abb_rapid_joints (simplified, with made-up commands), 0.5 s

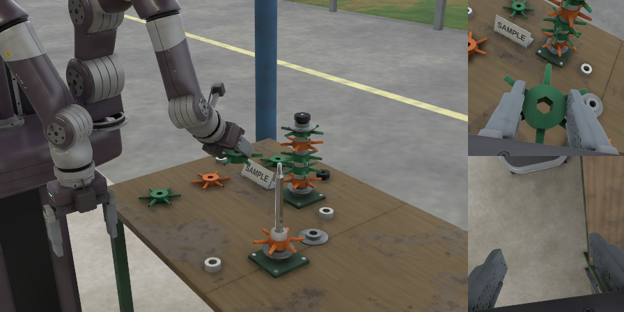R joints -36 23 25 105 0 28 36, 349 25 180, 0 0 -100, 0 100 0, 94. L joints 15 13 38 112 -69 54 -21, 282 422 235, -28 71 -65, 93 38 1, 47. Torso joints 775. Base. Camera 1242 -243 731, -76 52 -40, 57 82 -2
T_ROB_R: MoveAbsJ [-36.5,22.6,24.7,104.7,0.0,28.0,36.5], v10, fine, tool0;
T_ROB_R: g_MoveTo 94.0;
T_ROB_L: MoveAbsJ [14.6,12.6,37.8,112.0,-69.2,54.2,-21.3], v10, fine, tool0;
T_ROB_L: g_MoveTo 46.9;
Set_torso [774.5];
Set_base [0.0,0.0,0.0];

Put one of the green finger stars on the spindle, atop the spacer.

T_ROB_L: MoveAbsJ [12.3,14.1,29.2,104.9,-72.5,53.3,-40.2], v300, fine, tool0;
T_ROB_L: g_MoveTo 37.0;
Set_base [0.1,0.0,0.0];
